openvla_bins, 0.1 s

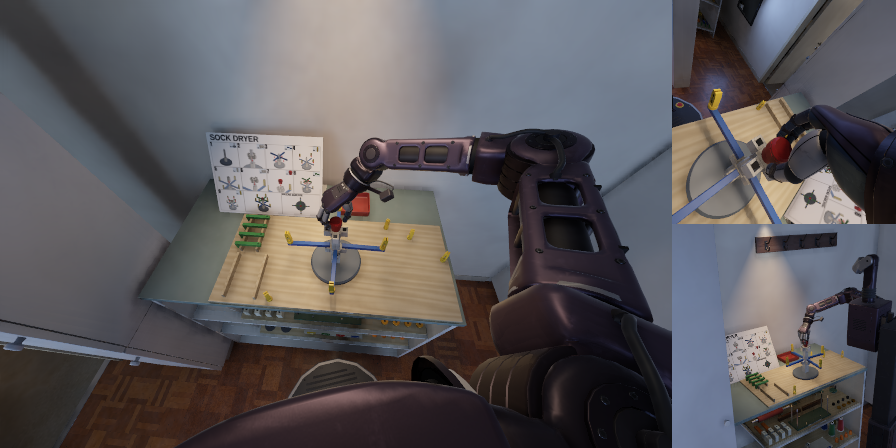R 1 -6 589, 0 60 80, -95 26 -19, 33, tips 12 16 104, 20 62 105, 5 62 105, -8 34 55, -18 33 50. Base. Camera 708, 0 -60 -80

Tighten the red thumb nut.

127 128 128 128 145 149 82 128 129 128 128 127 128 128 127 128 128 128 128 128 128 128 128 128 128
